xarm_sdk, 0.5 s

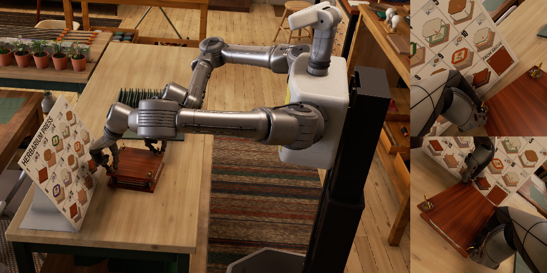R 568 -13 85, -25 -5 -97, 95 19 -26, 4, tips 16 36 134, 17 65 135, 7 47 80, -11 43 71. L 698 134 84, -26 -1 -96, -96 -3 26, 5, tips 16 -35 134, 17 -66 136, 7 -47 80, -11 -43 71. Base. Camera 146 1366 1107, 15 -82 -55, -98 -21 6
right.set_servo_cartesian([568.1, -12.9, 84.5, -165.0, -0.2, 101.2])
right.set_gripper_position(33)
right.move_thumb(16.2, 35.9, 133.8)
right.move_index(16.8, 65.1, 135.0)
right.move_middle(7.0, 47.2, 80.3)
right.move_ring(-10.7, 43.3, 71.2)
left.set_servo_cartesian([698.1, 134.3, 84.5, 164.7, 0.1, -88.1])
left.set_gripper_position(38)
left.move_thumb(16.0, -35.4, 134.4)
left.move_index(16.9, -65.6, 135.6)
left.move_middle(6.9, -46.9, 80.1)
left.move_ring(-10.8, -43.4, 71.3)
base.move(0.0, 0.0, 0.0)

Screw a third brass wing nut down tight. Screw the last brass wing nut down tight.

right.set_servo_cartesian([568.3, -13.7, 83.9, -165.1, 0.2, 75.7])
right.set_gripper_position(45)
right.move_thumb(16.0, 34.1, 134.0)
right.move_index(16.8, 66.1, 135.0)
right.move_middle(7.0, 47.2, 80.4)
right.move_ring(-11.2, 43.1, 70.7)
left.set_servo_cartesian([697.9, 133.5, 84.7, 165.4, -0.1, -119.5])
left.set_gripper_position(35)
left.move_thumb(16.3, -36.2, 134.4)
left.move_index(16.9, -65.1, 135.5)
left.move_middle(6.9, -46.9, 80.3)
left.move_ring(-10.8, -43.4, 71.4)
